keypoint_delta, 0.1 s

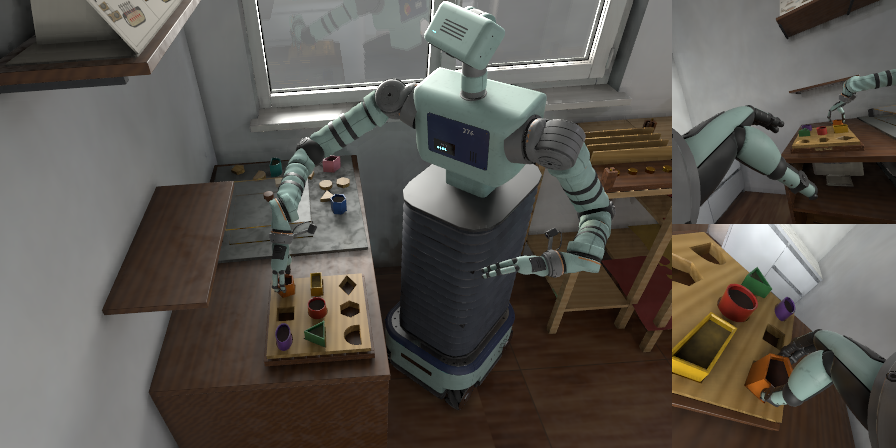R -196 940 909, -1 100 -1, -24 -2 -97, 40, tips 13 10 105, 20 63 106, 5 62 105. L 343 842 824, -73 62 30, 67 53 52, 81, tips 13 10 103, 18 -89 104, 3 -90 105. Base. Camera 1005, -4 63 78, 100 6 0

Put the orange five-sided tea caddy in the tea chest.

R499505500497500486504501515t501526495i498486497m500487496 L500500500
